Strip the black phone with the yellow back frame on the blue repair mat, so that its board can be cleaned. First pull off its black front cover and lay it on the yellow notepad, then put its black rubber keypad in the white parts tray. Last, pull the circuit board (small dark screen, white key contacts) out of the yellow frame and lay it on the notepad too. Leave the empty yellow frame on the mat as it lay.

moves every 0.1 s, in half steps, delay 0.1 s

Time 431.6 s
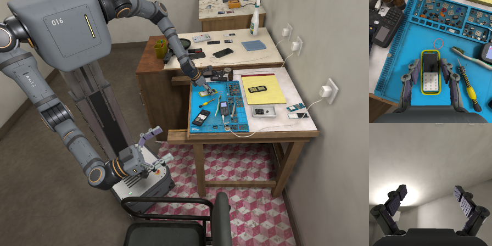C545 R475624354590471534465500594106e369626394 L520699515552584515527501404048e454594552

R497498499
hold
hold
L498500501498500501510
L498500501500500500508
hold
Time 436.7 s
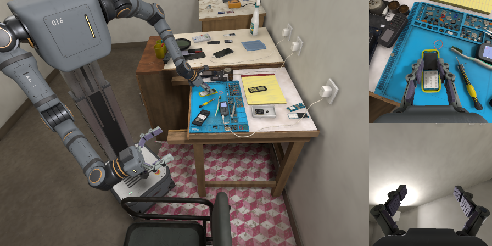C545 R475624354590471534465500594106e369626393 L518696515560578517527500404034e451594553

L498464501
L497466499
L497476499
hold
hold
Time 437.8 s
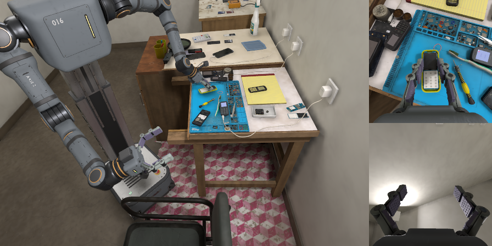C545 R475624354590471534465500594106e369626393 L518691515560578517527500404034e460585553

L496518501
L496524501
L496524501
L497520499
L497512499
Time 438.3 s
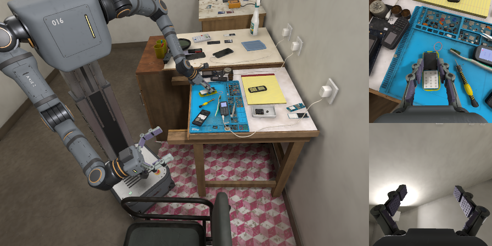C545 R475624354590471534465500594106e369626393 L518695515560578517527500404034e452593553

hold
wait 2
L498498501
hold
L498496501
L498494501
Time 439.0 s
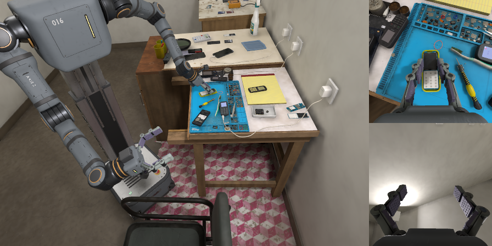C545 R475624354590471534465500594106e369626393 L518696515560578517527500404034e451595553

L498488501
L498480501
L498472501
L498468501
L497472499
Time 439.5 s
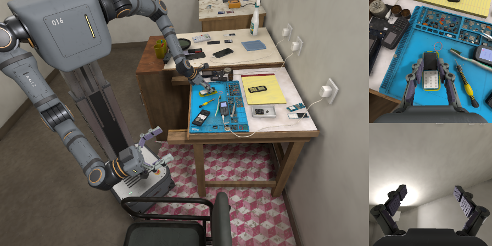C545 R475624354590471534465500594106e369626393 L518693515560578517527500404034e456589553

L497480499
hold
hold
L496496501
hold
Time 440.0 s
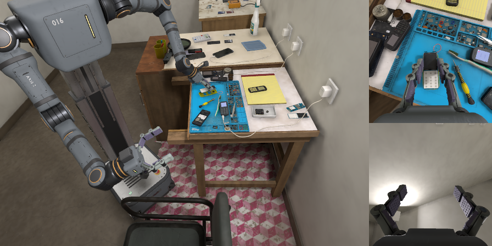C545 R475624354590471534465500594106e369626393 L518691515560578517527500404034e460585553

hold
hold
hold
hold
L497496497
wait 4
L513488496
L532478490
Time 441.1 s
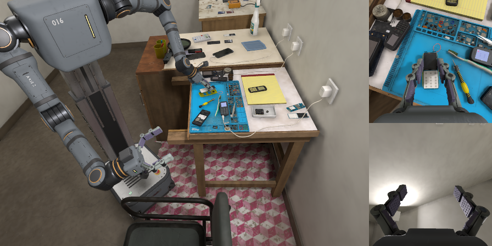C545 R475624354590471534465500594106e369626393 L518691515560578517527500404034e460585553

L564470477500504500500
L591470469500510500500
L614472461500514500500
L625474458499518498500
R496498501 L631476456499518498500
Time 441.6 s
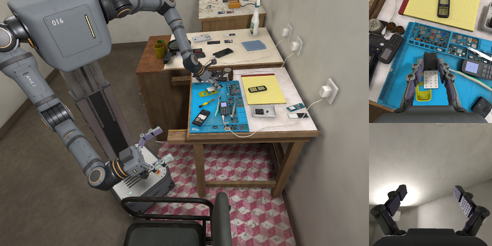C545 R475624354590471534465500594106e369626393 L534686510561578514523500403034e466585548

L632478453499520498500
L634478453499520498500
L633480451499522498500
L633480451499522498500
L631480452499522498500
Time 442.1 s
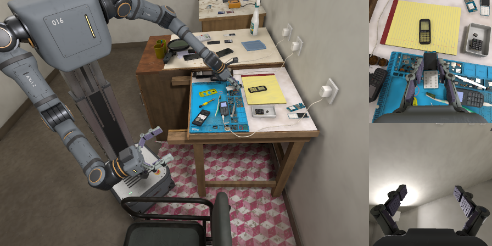C545 R475624354590471534465500594106e369626394 L562682501562578506510500400034e467602537

L628482453499520498500
L618482454499518498500
L595486461499516498500
L567488468499512498500
L538492480
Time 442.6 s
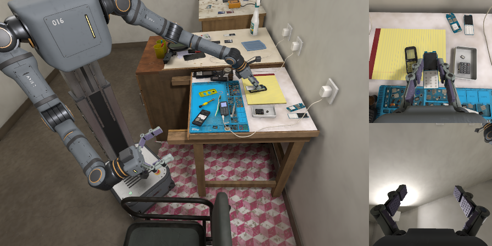C545 R475624354590471533465500594106e369626394 L586679493562578498497500400034e477609515

hold
hold
hold
hold
hold
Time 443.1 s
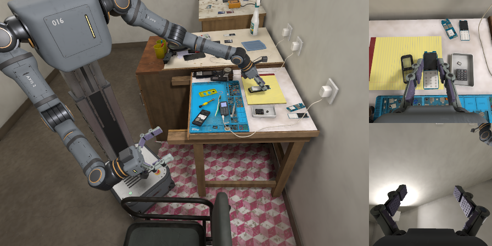C545 R475624354590471534465500594106e369626394 L590679491563578497495500400034e478608511

R498502501 L497502499
R496516501e503514497 L498514501e502518493
R496534501e503532497 L496532501e502536493
R496552501e503548497 L496550499e502550493
R497560499e505552496 L496558499e503556491
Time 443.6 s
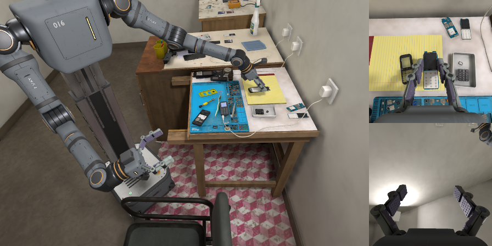C545 R475629354590471534465500594106e369630394 L590684491563578497495500400034e479612510

R497558499e505552496 L497556499e503556491
R497546499e503554497 L496546501e502554499
R496528501e502540499 L496526501e501540502
L496510501
hold
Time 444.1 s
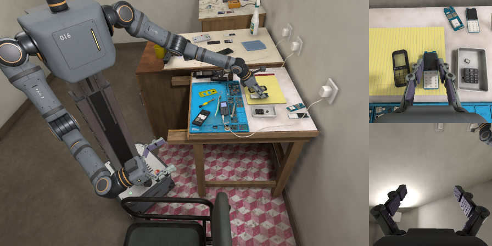C545 R475638354590471534465500594106e369640394 L590692491563578497495500400034e478622511

hold
hold
L496510499
L496520501
L496524501
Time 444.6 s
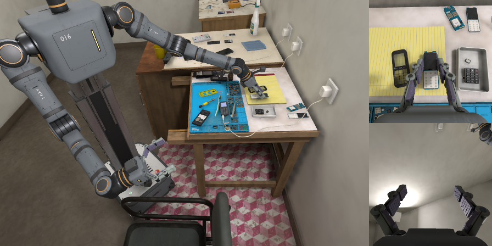C545 R475638354590471534465500594106e369640394 L590694491563578497495500400034e479622510

L496520501
L496512499
hold
hold
hold
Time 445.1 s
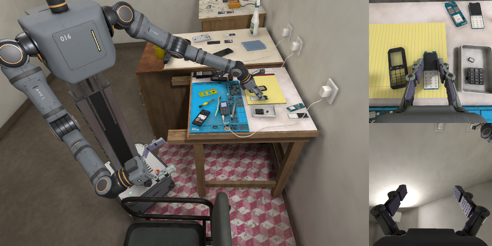C545 R475638354590471534465500594106e369640394 L590697491563578497495500400034e479622507

hold
L496500501500500500512
hold
hold
hold
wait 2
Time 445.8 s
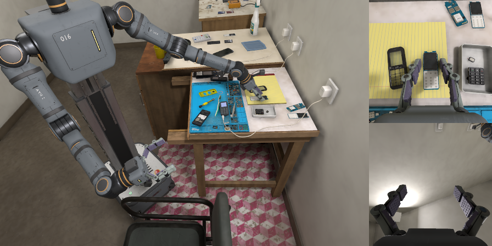C545 R475638354590471534465500594106e369640394 L590697491563578497495500400046e479622507

L496486501
L496470501
L493446492
L484422478
L471410457
